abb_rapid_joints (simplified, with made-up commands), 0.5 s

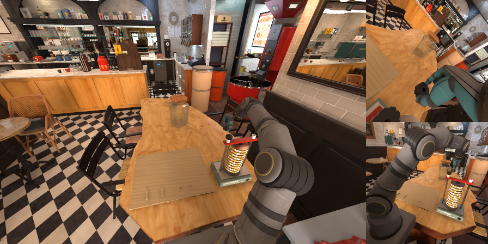R joints 59 30 40 70 0 54 -32, 549 -222 359, 0 0 -100, 100 7 0, 16, tips 13 19 104, 13 57 105, 5 37 53. Torso joints 558. Base. Camera 26 140 789, 81 -17 -56, -20 -98 0
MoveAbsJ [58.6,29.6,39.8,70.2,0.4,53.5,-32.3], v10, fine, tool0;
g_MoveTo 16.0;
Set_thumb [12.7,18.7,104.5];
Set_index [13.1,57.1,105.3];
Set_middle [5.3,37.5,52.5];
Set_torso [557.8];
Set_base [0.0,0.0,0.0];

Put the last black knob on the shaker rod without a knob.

MoveAbsJ [69.9,37.5,39.6,55.1,4.4,68.3,-49.4], v300, fine, tool0;
g_MoveTo 0.8;
Set_thumb [13.8,35.6,100.3];
Set_index [15.1,41.5,101.1];
Set_middle [5.3,37.5,52.4];
Set_base [0.2,-0.1,0.0];
